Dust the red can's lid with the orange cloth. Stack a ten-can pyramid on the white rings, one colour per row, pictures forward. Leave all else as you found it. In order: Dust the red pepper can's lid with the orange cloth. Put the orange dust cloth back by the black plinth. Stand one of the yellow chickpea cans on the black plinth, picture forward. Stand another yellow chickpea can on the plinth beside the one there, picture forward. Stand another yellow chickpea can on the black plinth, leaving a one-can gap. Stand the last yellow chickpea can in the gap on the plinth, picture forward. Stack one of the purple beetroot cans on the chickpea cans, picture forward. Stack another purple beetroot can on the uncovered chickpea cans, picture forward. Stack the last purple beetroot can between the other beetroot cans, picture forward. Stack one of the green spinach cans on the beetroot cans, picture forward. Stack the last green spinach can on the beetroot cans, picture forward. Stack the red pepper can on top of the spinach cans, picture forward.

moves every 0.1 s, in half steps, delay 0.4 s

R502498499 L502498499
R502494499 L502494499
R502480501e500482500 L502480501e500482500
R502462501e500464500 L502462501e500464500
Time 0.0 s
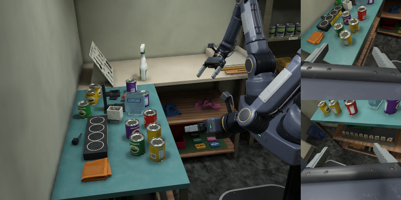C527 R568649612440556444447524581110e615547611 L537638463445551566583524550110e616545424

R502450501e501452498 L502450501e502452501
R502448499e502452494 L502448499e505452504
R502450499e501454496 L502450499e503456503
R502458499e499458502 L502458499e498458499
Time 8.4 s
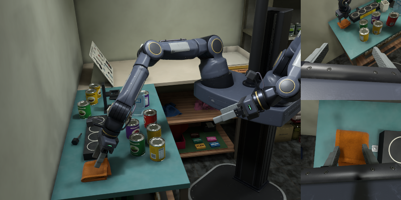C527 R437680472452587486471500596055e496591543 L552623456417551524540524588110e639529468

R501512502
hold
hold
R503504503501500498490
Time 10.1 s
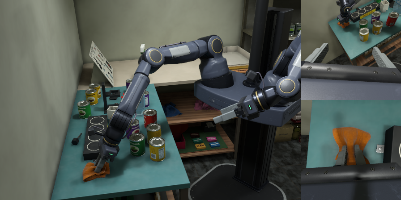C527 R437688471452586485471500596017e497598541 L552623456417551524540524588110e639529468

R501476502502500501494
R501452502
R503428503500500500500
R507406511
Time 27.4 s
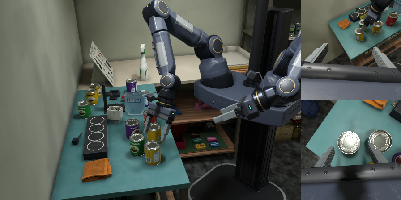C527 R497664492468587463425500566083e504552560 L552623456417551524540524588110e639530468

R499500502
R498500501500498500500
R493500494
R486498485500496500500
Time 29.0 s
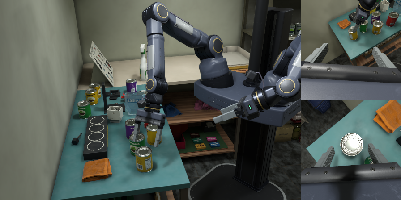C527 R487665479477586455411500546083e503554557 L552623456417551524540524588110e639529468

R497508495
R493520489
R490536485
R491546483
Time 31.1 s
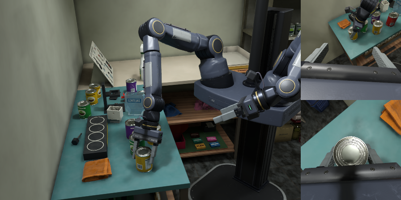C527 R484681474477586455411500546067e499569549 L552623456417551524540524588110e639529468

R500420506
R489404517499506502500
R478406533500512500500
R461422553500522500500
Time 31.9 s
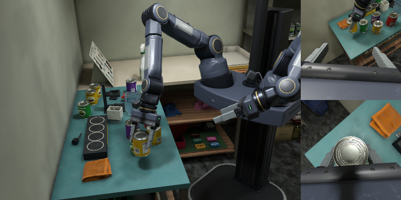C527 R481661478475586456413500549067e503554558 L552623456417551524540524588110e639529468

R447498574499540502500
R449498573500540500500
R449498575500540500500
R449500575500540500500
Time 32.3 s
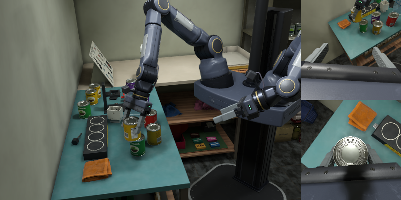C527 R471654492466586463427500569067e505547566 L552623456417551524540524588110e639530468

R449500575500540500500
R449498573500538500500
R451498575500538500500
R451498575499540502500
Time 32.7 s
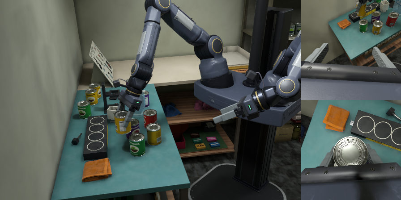C527 R460654507456586475450500587067e506545569 L552623456417551524540524588110e639529468

R451498573501540502500
R453498574502538501500
R453498574500538500500
R450500577500540500500
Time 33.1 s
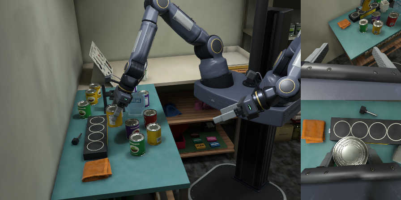C527 R449655522451587488476501597067e505545573 L552623456417551524540524588110e639529468

R451500575500540500500
R447506580500538500500
R446514584499534502500
R451528575499524502500
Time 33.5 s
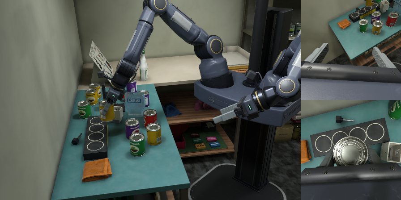C527 R438655538450586502505500600067e503546575 L552623456417551524540524588110e639529468

R462536558500514500500
R479536536500508500500
R492528514
R501514502
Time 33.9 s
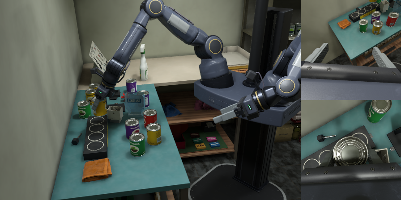C527 R427657554452586516532500595067e499551578 L552623456417551524540524588110e639529468

hold
hold
hold
hold
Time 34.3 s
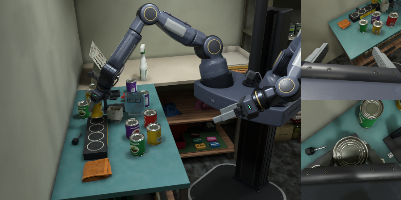C527 R421665563453586519539500592067e495557579 L552623456417551524540524588110e639529468

hold
R502496499
R503496497
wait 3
R504504501
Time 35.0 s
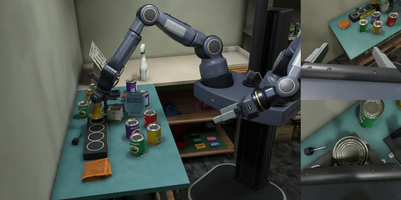C527 R421666563453586519538500592067e494558579 L552623456417551524540524588110e639529468

R504512501
R502520501
R500520500
R501518502
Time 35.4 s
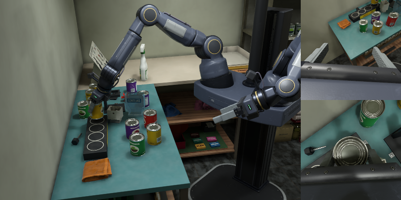C527 R421666562453586519538500592067e494558579 L552623456417551524540524588110e639529468

R503516503502500501516
hold
hold
hold
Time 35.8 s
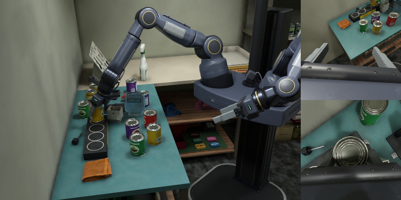C527 R421671562453586519538500592067e493560577 L552623456417551524540524588110e639529468

hold
hold
R502496501
R502484501
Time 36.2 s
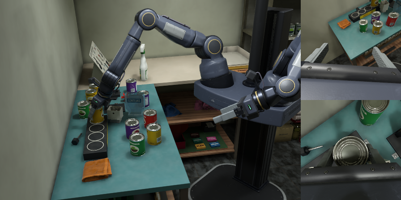C527 R421672562453586520538500592082e492562576 L552623456417551524540524588110e639529468

R502468499
R512446495
R524434490500498500500
R541440481498492499500
R552462474499484498500
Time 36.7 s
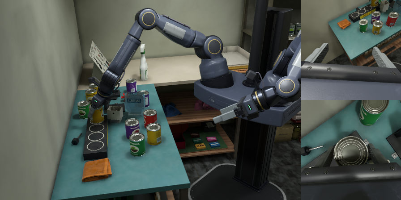C527 R421671562453586520538500592083e493561577 L552623456417551524540524588110e639530468

R555482470499474498500
R552494472499464498500
R547500474499460496500
R540502476501460496500
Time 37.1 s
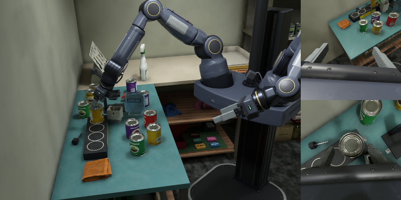C527 R427659559453586517535500594083e498552579 L552623456417551524540524588110e639529468

R538504478501460496500
R540504478499460496500
R539504480499460496500
R540504478499460498500
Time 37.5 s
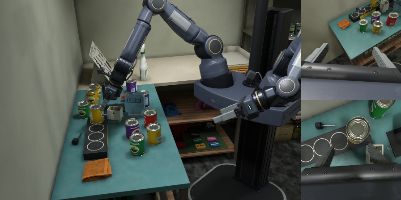C527 R437658553452588505510500600083e503546582 L552623456417551524540524588110e639530468

R540504478501460498500
R542504479501460496500
R542504479501460496500
R542504479501460496500
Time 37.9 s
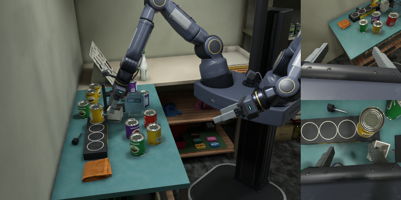C527 R445659548455589491480500598083e504543585 L552623456417551524540524588110e639530468

R542504479501460496500
R541504481501462496500
R541504481501460496500
R542504479503460497500
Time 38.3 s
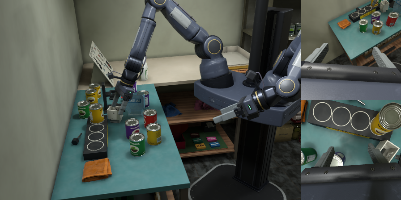C527 R454660544461590480453500588083e505543588 L552623456417551524540524588110e639530468

R543504481502460499500
R544504480502458499500
R543502481502458499500
R543504481503460497500
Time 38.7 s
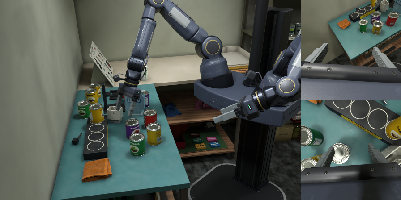C527 R462661539471591471430500571083e504545596 L552623456417551524540524588110e639530468

R542504483503460497500
R543504481502460499500
R542504483502460499500
R545504482504460499500
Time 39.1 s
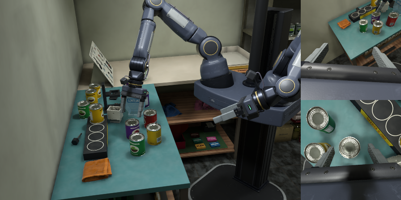C527 R470662535481592466412500548083e502549602 L552623456417551524540524588110e639530468

R546504480504460499500
R552504478502462501500
R557506475502468501500
R560504474502476501500
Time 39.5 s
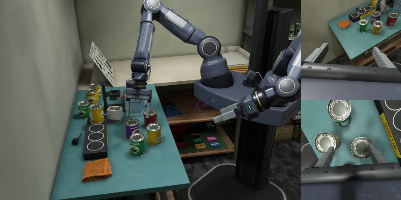C527 R479663531493593464402500520083e499554607 L552623456417551524540524588110e639530468

R550504477
R536502484500496500500
R521502494
hold
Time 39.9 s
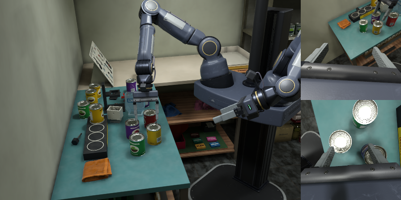C527 R490665526501594466400500495083e496557605 L552623456417551524540524588110e639530468

hold
R502498501
R502500501
R501508496
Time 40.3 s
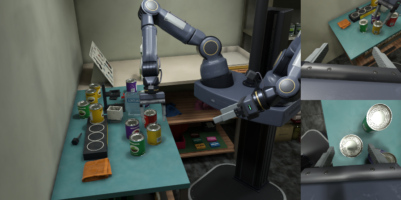C527 R496665523503594466400500491083e496556600 L552623456417551524540524588110e639530468

R502520492
R501536490
R501548490
R502554492
R503550497
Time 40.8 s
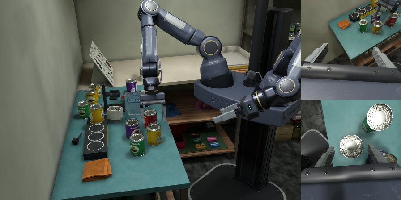C527 R496667523503594466400500491083e495557600 L552622456417551524540524588110e639530468

R500540500500500500500
R499526502
R501512502
hold
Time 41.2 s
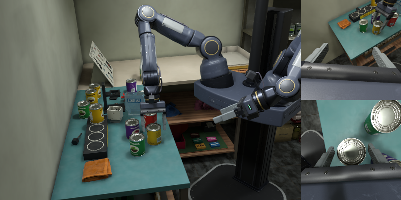C527 R496677521503594466400500491083e492562593 L552623456417551524540524588110e639530468

hold
R501498502500500500460
R501498502500500500460
R502498501500500500460
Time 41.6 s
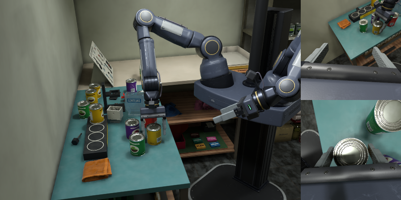C527 R496682521503594466400500491083e490566590 L552623456417551524540524588110e639530468

hold
R502500501500500500460
R502500501500500500460
R502498501500500500490
R502486501500500500490
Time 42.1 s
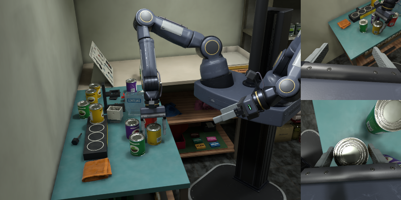C527 R496682521503594466400500491077e490566590 L552623456417551524540524588110e639530468

R502470501500500500490
R499444502
R497426503500502500500
R493424502500508500500
R489434503500516500500
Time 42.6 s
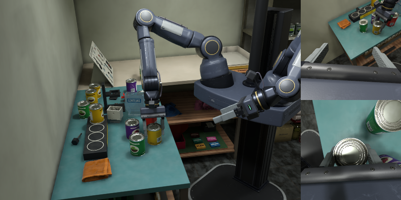C527 R496681521503594466400500491067e490566590 L552623456417551524540524588110e639530468

R484448506500526500500
R479458508500532500500
R476466510498536501500
R476474510499538502500
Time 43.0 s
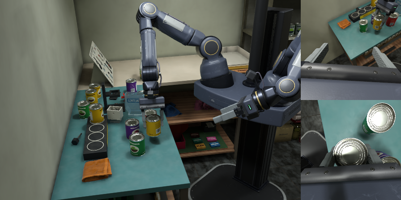C527 R495668521502594466400500494067e494558597 L552622456417551524540524588110e639529468

R474478511500540500500
R474482511500540500500
R474484511500540500500
R474486511499538502500
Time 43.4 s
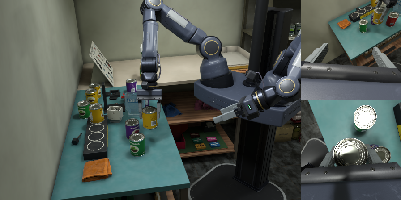C527 R491660522495594466401500515067e500550598 L552623456417551524540524588110e639530468

R473490513499538502500
R473492513500538500500
R473492513500538500500
R471494512500540500500
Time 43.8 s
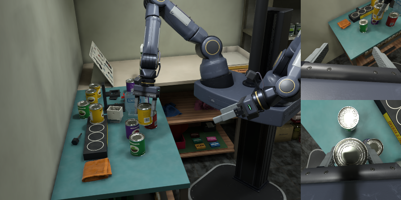C527 R485656524486594469410500543067e504544595 L552623456417551524540524588110e639530468

R473496513500540500500
R473498515500538500500
R473498515500538500500
R473498515500540500500
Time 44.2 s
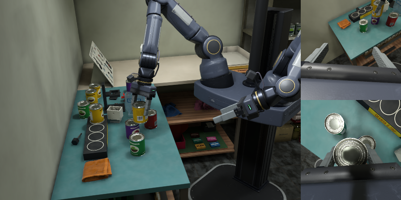C527 R479655527477594474425500566067e507541592 L552623456417551524540524588110e639530468

R475498514500540500500
R475496514501538502500
R475496515499538502500
R475496515500538500500
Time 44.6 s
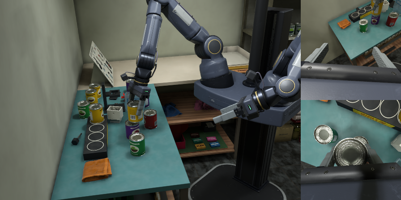C527 R473655529471594481447500585067e507540588 L552623456417551524540524588110e639530468

R475498515500540500500
R475498514500538500500
R475498514500538500500
R475498514500538500500
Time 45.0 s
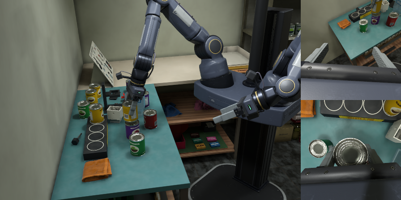C527 R467655532467594491473500596067e507540585 L552623456417551524540524588110e639530468

R475498515500540500500
R475498514499540502500
R475498514499538502500
R477498514500538500500
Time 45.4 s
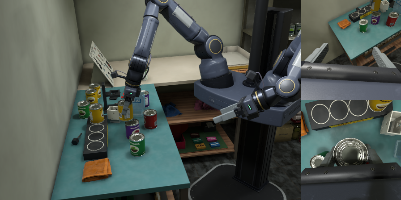C527 R462655535466594500501500600067e506542582 L552623456417551524540524588110e639529468

R477498514500538500500
R477500514500538500500
R477500514500538500500
R477502514500540500500
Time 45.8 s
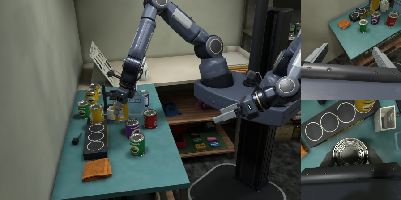C527 R456656538467594510530500596067e504544579 L552623456417551524540524588110e639529468

R475502514499540502500
R475504514499538502500
R473508515500536500500
R472514517502536501500
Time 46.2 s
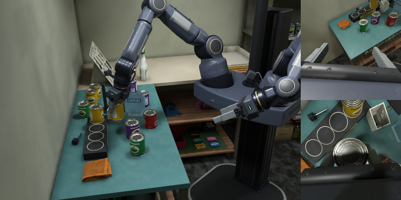C527 R451656541472594519555500584067e502548576 L552623456417551524540524588110e639529468

R471520514500530500500
R473526513500524500500
R481530509500514500500
R491526503499506502500
